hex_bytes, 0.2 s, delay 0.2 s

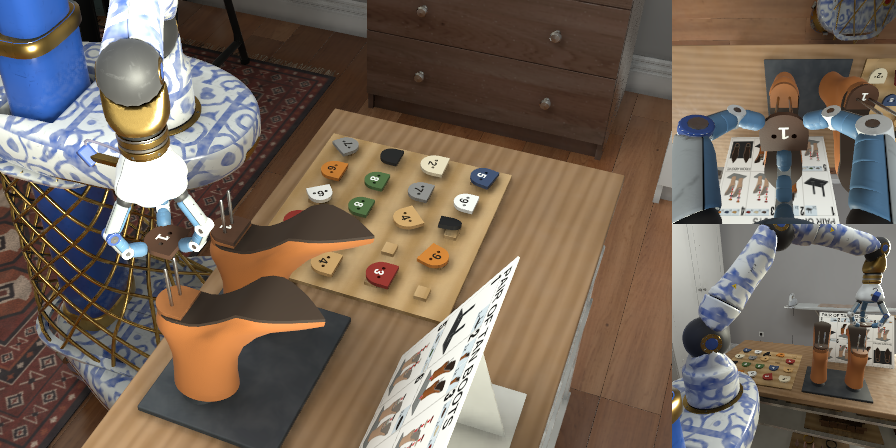R -233 806 880, 1 100 -1, 81 0 59, 47, tips 0 -31 133, 27 15 134, -27 16 134. Base. Camera 1100, -1 66 75, 100 2 0

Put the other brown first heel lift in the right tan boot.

803802842800800800C64800800800800800800800800800800800800
